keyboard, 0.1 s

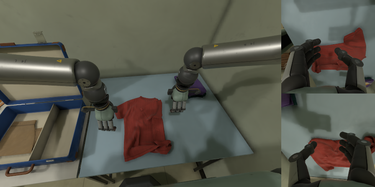R 189 540 397, 1 99 12, 6 12 -99, 63, tips 0 -41 145, 23 39 146, 0 39 147, -23 39 147. L -147 535 282, 4 100 3, 5 -3 100, 38, tips 0 27 144, 23 -28 146, 0 -29 146, -23 -29 146. Base. Head -7 49. Camera 1431, 0 75 66, 100 0 0

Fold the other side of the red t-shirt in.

R> a8 f3 w10 i1 z6 thumb 0 -3 0 index 0 3 0 middle 0 4 0 ring 0 3 0 L> d7 f3 s8 q2 j1 x2 thumb 0 3 1
